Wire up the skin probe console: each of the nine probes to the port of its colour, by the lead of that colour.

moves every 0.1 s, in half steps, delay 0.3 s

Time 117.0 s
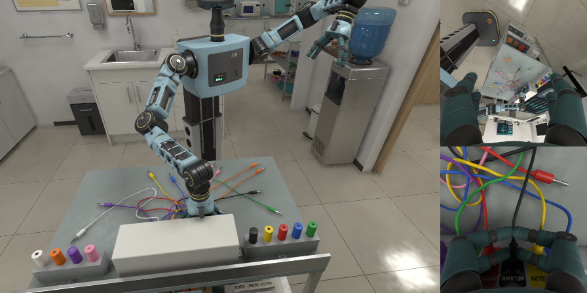C534 R488667377501600494599500515005t519488607i519509607m481512607r481486608e440608441 L605562491467591476558500418112t519566631i519434631m481434631r481566631e607535575

R500466516500484502500t500501500i500500501m500507503
R506456531500462502500i500498500r500499501
R517454550500440502500m500499500r500501500
R528462573501420504500
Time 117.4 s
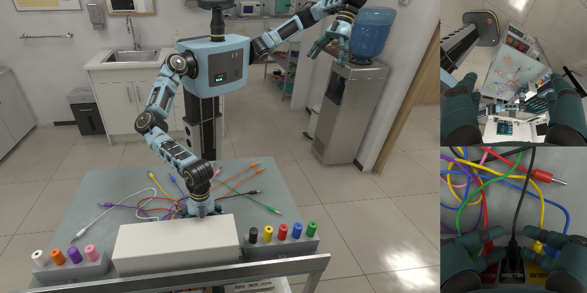C534 R488666377501600495599500516023t519481610i519520609m481519609r481481609e440608441 L605562491467591477558500418112t519566631i519434631m481434631r481566631e607535576

R539470592501412504500m500497499
R549476608503408506500r500501499
R555480622503406506500
R563484633503406504500
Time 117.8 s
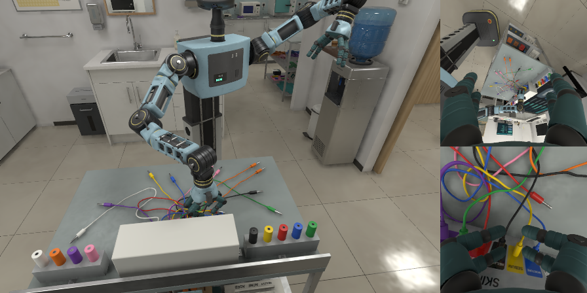C534 R491659386501600494587502549020t519482609i519518609m481520610r481481610e435606441 L605562491467591477558500418112t519566631i519434631m481434631r481566631e607535576

R568488640503408504500r500501500
R572490643503412504500
R576492645505416503500
R579494647505422503500
